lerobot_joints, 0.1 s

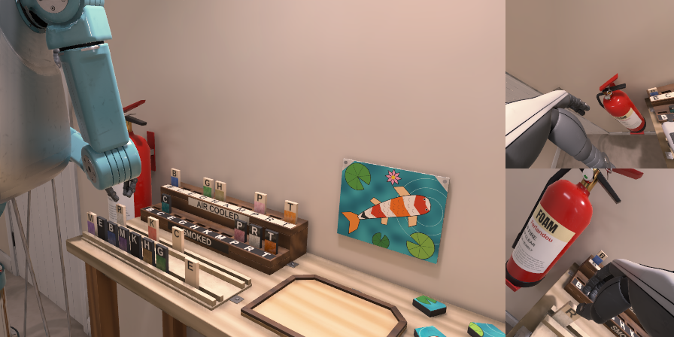R joints 6 11 -44 97 -37 -84 81, 402 -155 103, 17 -12 -98, 80 -56 21, 19, tips 15 29 125, 21 64 125, 4 64 126. L joints 120 9 -107 111 76 -76 105, 409 -20 442, 0 0 -100, -100 0 0, 96, tips 15 12 123, 21 -106 124, 4 -106 125. Torso joints 540. Base. Camera -699 -619 489, 96 8 -26, 9 -100 3
{"right_j1.pos": 5.9, "right_j2.pos": 11.0, "right_j3.pos": -43.9, "right_j4.pos": 97.0, "right_j5.pos": -36.6, "right_j6.pos": -83.7, "right_j7.pos": 80.6, "right_grip.pos": 20, "right_thumb_x.pos": 15.3, "right_thumb_y.pos": 29.4, "right_thumb_z.pos": 124.6, "right_index_x.pos": 21.4, "right_index_y.pos": 63.6, "right_index_z.pos": 125.4, "right_middle_x.pos": 4.5, "right_middle_y.pos": 63.9, "right_middle_z.pos": 125.7, "left_j1.pos": 120.0, "left_j2.pos": 9.2, "left_j3.pos": -107.2, "left_j4.pos": 111.1, "left_j5.pos": 75.8, "left_j6.pos": -75.8, "left_j7.pos": 104.9, "left_grip.pos": 100, "left_thumb_x.pos": 15.2, "left_thumb_y.pos": 12.0, "left_thumb_z.pos": 123.1, "left_index_x.pos": 21.2, "left_index_y.pos": -105.7, "left_index_z.pos": 124.2, "left_middle_x.pos": 4.1, "left_middle_y.pos": -106.2, "left_middle_z.pos": 125.3, "t1.pos": 539.5, "forward.pos": 0.0, "left.pos": 0.0, "turn_left.pos": 0.0}

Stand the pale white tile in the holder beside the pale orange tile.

{"right_j1.pos": 5.4, "right_j2.pos": 10.5, "right_j3.pos": -44.3, "right_j4.pos": 95.1, "right_j5.pos": -37.4, "right_j6.pos": -82.5, "right_j7.pos": 82.0, "right_grip.pos": 21, "right_thumb_x.pos": 15.5, "right_thumb_y.pos": 29.2, "right_thumb_z.pos": 124.6, "right_index_x.pos": 21.4, "right_index_y.pos": 63.7, "right_index_z.pos": 125.4, "right_middle_x.pos": 4.5, "right_middle_y.pos": 64.0, "right_middle_z.pos": 125.7, "left_j1.pos": 120.0, "left_j2.pos": 9.2, "left_j3.pos": -107.2, "left_j4.pos": 111.1, "left_j5.pos": 75.7, "left_j6.pos": -75.8, "left_j7.pos": 104.9, "left_grip.pos": 100, "left_thumb_x.pos": 15.2, "left_thumb_y.pos": 12.0, "left_thumb_z.pos": 123.1, "left_index_x.pos": 21.2, "left_index_y.pos": -105.7, "left_index_z.pos": 124.2, "left_middle_x.pos": 4.1, "left_middle_y.pos": -106.2, "left_middle_z.pos": 125.3, "t1.pos": 539.6, "forward.pos": 0.0, "left.pos": 0.1, "turn_left.pos": 0.0}
